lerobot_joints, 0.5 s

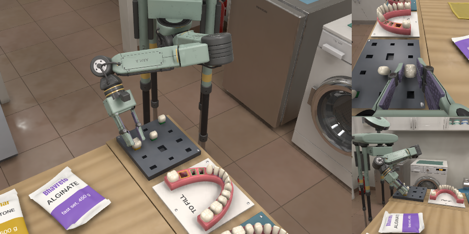R joints -35 115 86 123 105 107 -123, 706 -85 37, 57 46 -68, 63 -78 0, 29. Torso joints 603. Base. Camera 1604 106 933, -75 -5 -66, -8 100 1
{"j1.pos": -34.9, "j2.pos": 115.1, "j3.pos": 86.3, "j4.pos": 122.8, "j5.pos": 105.3, "j6.pos": 106.8, "j7.pos": -123.0, "grip.pos": 25, "t1.pos": 602.8, "forward.pos": 0.0, "left.pos": 0.0, "turn_left.pos": 0.0}

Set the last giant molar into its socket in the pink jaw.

{"j1.pos": -35.2, "j2.pos": 115.6, "j3.pos": 85.5, "j4.pos": 122.5, "j5.pos": 104.6, "j6.pos": 107.1, "j7.pos": -122.4, "grip.pos": 0, "t1.pos": 602.8, "forward.pos": 0.0, "left.pos": -0.1, "turn_left.pos": 0.0}
